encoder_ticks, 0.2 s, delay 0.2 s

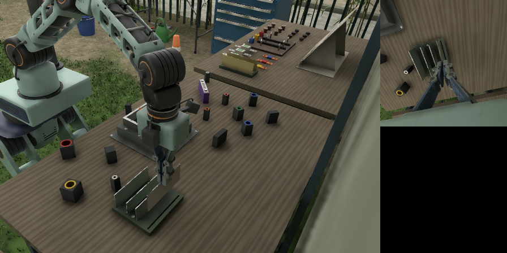R joints -2 49 -27 60 22 75 -109, 651 -120 140, 1 1 -100, 100 -5 1, 2. Torso joints 336. Base. Camera 936 -522 660, -39 70 -60, 86 52 5
2021,2601,1736,2731,2293,2904,808,2,336,0,0,2048

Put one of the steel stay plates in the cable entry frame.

1908,2465,1691,2872,2267,2910,847,0,336,0,0,2048
